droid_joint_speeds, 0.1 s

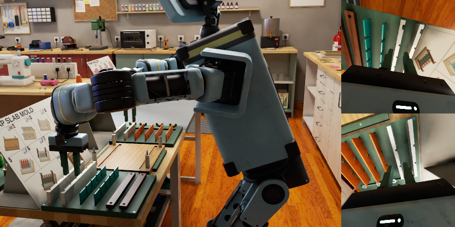R joints 101 54 -88 102 -98 83 -42, 496 -297 77, 1 1 -100, 100 -1 1, 26. L joints 120 53 -113 100 -88 73 134, 499 316 81, 0 1 -100, 100 -2 -1, 28. Torso joints 445. Base. Camera -27 1306 555, 19 -95 -26, -98 -19 -2

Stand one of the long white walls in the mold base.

[0.00, -0.01, 0.00, -0.01, 0.00, 0.00, 0.00, 0.76, -0.05, -0.05, 0.00, -0.08, 0.00, -0.03, 0.06, 0.75, 0.000, 0.000, 0.000, 0.00]
